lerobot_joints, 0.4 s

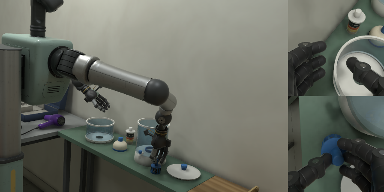R joints 65 73 -87 103 -62 -7 109, 464 -398 867, 11 13 -99, 99 12 12, 12, tips 0 -14 143, 23 11 145, 0 16 146, -23 11 145. L joints 55 57 -69 101 -39 3 151, 602 142 972, 37 -67 -64, -88 -48 -1, 29, tips 0 24 145, 23 -23 146, 0 -23 146, -23 -23 146. Torso joints 805. Camera -698 -1248 1506, 75 62 -22, 65 -75 9
{"right_j1.pos": 65.4, "right_j2.pos": 73.1, "right_j3.pos": -86.9, "right_j4.pos": 102.6, "right_j5.pos": -62.2, "right_j6.pos": -7.1, "right_j7.pos": 108.9, "right_grip.pos": 10, "right_thumb_x.pos": 0.0, "right_thumb_y.pos": -13.6, "right_thumb_z.pos": 143.4, "right_index_x.pos": 23.0, "right_index_y.pos": 11.0, "right_index_z.pos": 144.8, "right_middle_x.pos": 0.0, "right_middle_y.pos": 16.4, "right_middle_z.pos": 146.5, "right_ring_x.pos": -23.0, "right_ring_y.pos": 11.0, "right_ring_z.pos": 144.8, "left_j1.pos": 55.1, "left_j2.pos": 57.0, "left_j3.pos": -68.5, "left_j4.pos": 101.0, "left_j5.pos": -38.9, "left_j6.pos": 3.1, "left_j7.pos": 150.8, "left_grip.pos": 23, "left_thumb_x.pos": 0.0, "left_thumb_y.pos": 24.5, "left_thumb_z.pos": 144.7, "left_index_x.pos": 23.0, "left_index_y.pos": -22.6, "left_index_z.pos": 146.4, "left_middle_x.pos": 0.0, "left_middle_y.pos": -22.6, "left_middle_z.pos": 146.4, "left_ring_x.pos": -23.0, "left_ring_y.pos": -22.6, "left_ring_z.pos": 146.4, "t1.pos": 805.3}

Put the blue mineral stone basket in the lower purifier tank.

{"right_j1.pos": 66.6, "right_j2.pos": 73.9, "right_j3.pos": -85.9, "right_j4.pos": 103.8, "right_j5.pos": -64.3, "right_j6.pos": -6.6, "right_j7.pos": 109.7, "right_grip.pos": 0, "right_thumb_x.pos": 0.0, "right_thumb_y.pos": -7.2, "right_thumb_z.pos": 141.4, "right_index_x.pos": 23.0, "right_index_y.pos": 10.1, "right_index_z.pos": 144.8, "right_middle_x.pos": 0.0, "right_middle_y.pos": 7.0, "right_middle_z.pos": 144.3, "right_ring_x.pos": -23.0, "right_ring_y.pos": 10.1, "right_ring_z.pos": 144.8, "left_j1.pos": 55.0, "left_j2.pos": 57.1, "left_j3.pos": -68.5, "left_j4.pos": 101.1, "left_j5.pos": -38.9, "left_j6.pos": 3.1, "left_j7.pos": 150.8, "left_grip.pos": 24, "left_thumb_x.pos": 0.0, "left_thumb_y.pos": 25.2, "left_thumb_z.pos": 144.9, "left_index_x.pos": 23.0, "left_index_y.pos": -22.8, "left_index_z.pos": 146.3, "left_middle_x.pos": 0.0, "left_middle_y.pos": -22.8, "left_middle_z.pos": 146.3, "left_ring_x.pos": -23.0, "left_ring_y.pos": -22.8, "left_ring_z.pos": 146.3, "t1.pos": 805.4}
